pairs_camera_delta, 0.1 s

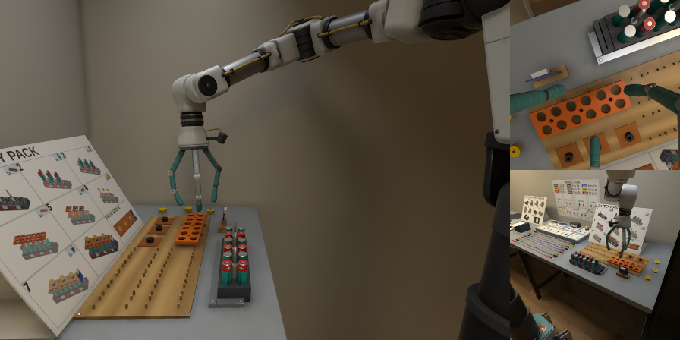R -155 86 752, 4 99 14, -71 12 -69, 90, tips 0 -51 200, 44 26 200, -44 26 200. Base. Camera 351, 5 -98 -21

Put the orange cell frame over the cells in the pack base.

position x=-16 y=+6 z=+16 rotation rx=+2.2 ry=+18.4 rz=+5.3 grip=+1 thumb thumb_x=+0 thumb_y=+0 thumb_z=+0 index index_x=+0 index_y=+0 index_z=+0 middle middle_x=+0 middle_y=+0 middle_z=+0 | base forward=+0 left=+0 turn_left=+0.0
